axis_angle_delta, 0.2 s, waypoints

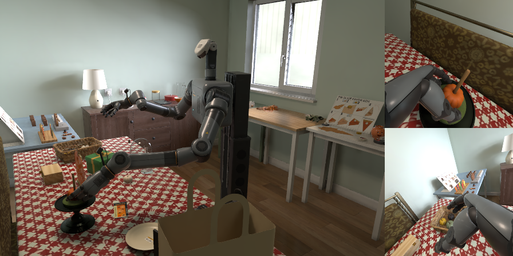R 634 -286 307, 69 43 -58, 53 -85 0, 84, tips 17 -4 124, 28 96 125, 6 97 124, -17 97 121. L 744 439 141, 67 -40 -63, -41 -90 14, 45, tips 17 -4 124, 27 -88 125, 6 -44 73, -13 -40 65. Base. Camera 552 1576 715, -24 -93 -27, -97 24 1

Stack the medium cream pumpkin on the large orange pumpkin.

right position: 0.0 0.0 0.0; gripper: 8.4; thumb: 0.0 0.1 0.0; index: 0.0 -0.1 0.0; ring: 0.0 0.0 0.0
left gripper: 4.5; thumb: 0.0 0.0 0.0; index: 0.0 0.0 0.0; middle: 0.0 0.0 0.2; ring: 0.0 0.0 0.2
base: 0.0 0.0 0.0
